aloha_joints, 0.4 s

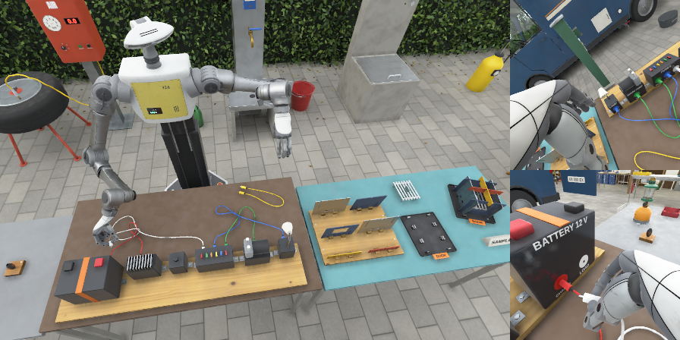R joints 12 30 -33 101 -10 -81 125, 626 -314 890, 48 23 -85, 29 -95 -9, 0, tips 18 39 121, 19 62 122, 7 49 67, -11 47 60. L joints -9 72 37 134 75 -90 30, 441 511 1243, 0 0 -100, -100 0 0, 104, tips 9 10 133, 25 -112 135, 6 -113 135, -11 -113 131. Torso joints 866. Base. Camera 1229 276 2114, -60 10 -79, 16 99 1
[-0.163, 1.265, 0.637, 2.343, 1.317, -1.568, 0.532, 1.00, 0.009, 0.010, 0.133, 0.025, -0.112, 0.135, 0.006, -0.113, 0.135, -0.011, -0.113, 0.131, 0.213, 0.518, -0.572, 1.763, -0.170, -1.411, 2.178, 0.00, 0.018, 0.039, 0.121, 0.019, 0.062, 0.122, 0.007, 0.049, 0.067, -0.011, 0.047, 0.060, 0.866, 0.000, 0.000, 0.000]

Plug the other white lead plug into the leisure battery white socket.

[-0.165, 1.264, 0.637, 2.343, 1.316, -1.568, 0.531, 1.00, 0.009, 0.010, 0.133, 0.025, -0.112, 0.135, 0.006, -0.113, 0.135, -0.011, -0.113, 0.131, 0.288, 0.469, -0.477, 1.519, -0.186, -1.444, 2.321, 0.00, 0.021, 0.069, 0.105, 0.025, 0.035, 0.104, 0.007, 0.049, 0.068, -0.011, 0.046, 0.060, 0.866, 0.000, 0.000, 0.000]
